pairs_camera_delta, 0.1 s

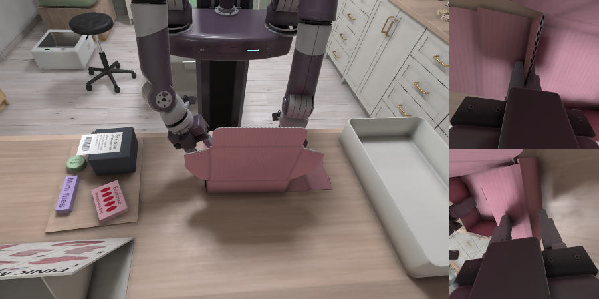R -52 15 716, 44 62 66, -90 32 30, 47. L 171 57 768, -4 74 67, -100 0 -6, 7. Base. Camera 1446, 5 -65 -76

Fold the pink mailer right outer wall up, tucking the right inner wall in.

R: position x=+4 y=+7 z=+6 rotation rx=+1.9 ry=-6.1 rz=+4.5 grip=-1 | L: position x=+0 y=+4 z=+5 rotation rx=+0.0 ry=-0.1 rz=+0.0 grip=-6 | base forward=+0 left=+0 turn_left=+0.0
